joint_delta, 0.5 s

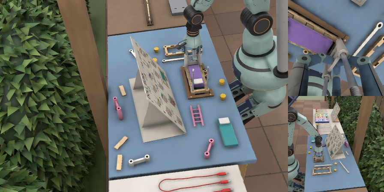R joints -8 -3 139 -8 33 103, 274 26 80, 0 -5 -100, 1 -100 5, 4, tips 0 -14 132, 5 6 131, -7 6 131. Torso joints 150. Base. Camera 520 1328 1164, 1 -70 -71, -99 8 -10

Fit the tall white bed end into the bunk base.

R500503501498498502523t500489501i513506501m489505501 B500500500
